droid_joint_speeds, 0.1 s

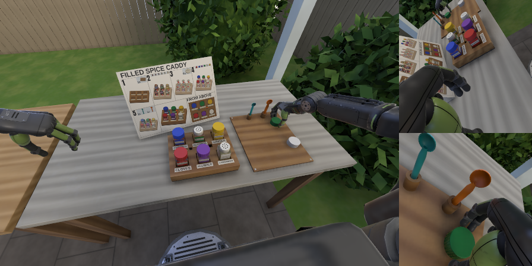R joints 86 67 -113 72 85 -28 18, 556 -498 26, 0 0 -100, 100 -9 0, 54, tips 15 11 125, 24 80 126, 6 80 125, -10 40 66, -21 39 60. L joints 74 76 -63 98 119 -82 -58, 412 332 211, -1 0 -100, -17 99 0, 61, tips 15 -9 125, 24 -85 126, 6 -85 125, -10 -40 66, -21 -39 60. Torso joints 454. Base. Head -11 50. Camera 99 -15 571, 63 -12 -77, -19 -98 0

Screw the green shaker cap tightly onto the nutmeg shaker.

[0.00, 0.00, 0.00, 0.00, 0.00, 0.00, 0.00, 0.52, 0.000, 0.011, 0.000, 0.000, -0.014, 0.000, 0.000, -0.014, 0.000, 0.000, 0.000, 0.000, 0.000, 0.000, 0.000, 0.00, 0.00, 0.00, 0.00, 0.00, 0.00, 0.00, 0.36, 0.000, 0.000, 0.000, 0.000, 0.000, 0.000, 0.000, 0.000, 0.000, 0.000, 0.000, 0.000, 0.000, 0.000, 0.000, 0.000, 0.000, 0.000, 0.00, 0.00, 0.00]
